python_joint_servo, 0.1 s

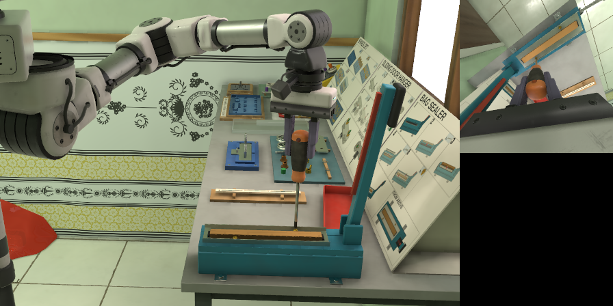R joints -53 103 77 107 74 98 71, 701 -21 1061, -1 0 -100, -79 62 0, 31. Torso joints 659. Base. Camera 311 -921 1423, 25 90 -36, 96 -27 1
arm.servo_j([-0.922, 1.789, 1.352, 1.868, 1.290, 1.713, 1.243])
arm.gripper.move(0.031)
torso.move(0.659)
base.move(0.000, 0.000, 0.000)

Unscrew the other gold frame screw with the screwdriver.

arm.servo_j([-0.920, 1.777, 1.340, 1.868, 1.301, 1.729, 1.785])
arm.gripper.move(0.022)
